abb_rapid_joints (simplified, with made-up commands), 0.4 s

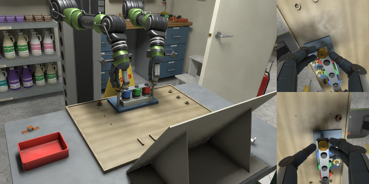R joints -16 17 78 -10 -59 -164, 614 -88 119, -5 0 -100, -100 -3 5, 29, tips 0 -24 145, 12 22 146, -12 22 146. L joints -13 15 80 10 -56 165, 614 83 119, 0 0 -100, 91 -42 0, 28, tips 0 23 145, 12 -22 146, -12 -22 146. Torso joints 842. Base. Camera 1354 -480 523, -74 49 -45, 52 85 7
T_ROB_R: MoveAbsJ [-15.5,17.0,77.8,-9.5,-58.8,-164.1], v10, fine, tool0;
T_ROB_R: g_MoveTo 28.9;
T_ROB_R: Set_thumb [0.0,-23.8,145.2];
T_ROB_R: Set_index [11.5,22.2,146.4];
T_ROB_R: Set_middle [-11.5,22.3,146.3];
T_ROB_L: MoveAbsJ [-12.9,15.2,79.6,9.6,-55.7,165.3], v10, fine, tool0;
T_ROB_L: g_MoveTo 28.2;
T_ROB_L: Set_thumb [0.0,23.2,145.4];
T_ROB_L: Set_index [11.5,-21.8,146.0];
T_ROB_L: Set_middle [-11.5,-22.4,146.4];
Set_torso [842.0];
Set_base [0.0,0.0,0.0];

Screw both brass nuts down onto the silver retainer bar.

T_ROB_R: MoveAbsJ [-15.8,17.0,77.7,-11.0,-59.2,-161.4], v20, fine, tool0;
T_ROB_R: g_MoveTo 20.6;
T_ROB_R: Set_thumb [0.0,-19.8,145.2];
T_ROB_R: Set_index [11.5,17.2,146.4];
T_ROB_R: Set_middle [-11.5,18.3,146.3];
T_ROB_L: MoveAbsJ [-12.7,15.2,79.5,10.5,-55.5,163.2], v10, fine, tool0;
T_ROB_L: g_MoveTo 18.9;
T_ROB_L: Set_thumb [0.0,18.2,145.4];
T_ROB_L: Set_index [11.5,-17.8,146.0];
T_ROB_L: Set_middle [-11.5,-17.4,146.4];
Set_base [-0.1,0.1,0.0];
